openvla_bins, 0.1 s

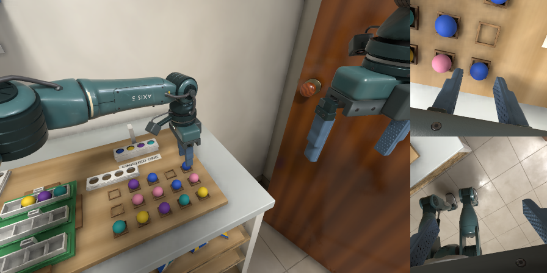R 222 19 303, 0 81 58, 99 -7 10, 110. L -56 59 573, 0 81 58, -45 -52 72, 41. Base. Camera 448, 0 -81 -58

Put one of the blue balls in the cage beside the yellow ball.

128 128 128 128 128 128 255 127 132 131 128 128 128 94 128 128 128
